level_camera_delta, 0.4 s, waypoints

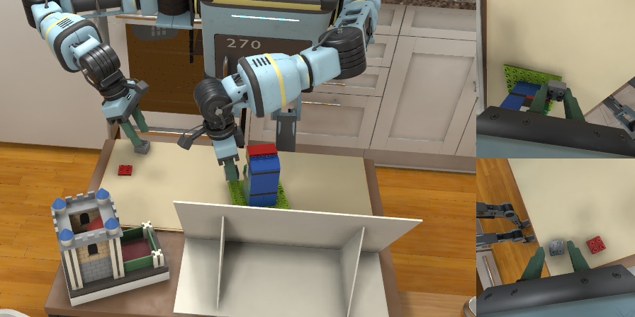R -198 895 1115, 39 92 -8, -21 0 -98, 44. L 29 895 993, 22 97 4, -19 0 98, 31. Base. Camera 956, 3 65 76, 100 -5 0

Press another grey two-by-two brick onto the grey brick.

R499502500500500500500 L506515495500500499470 B500500500
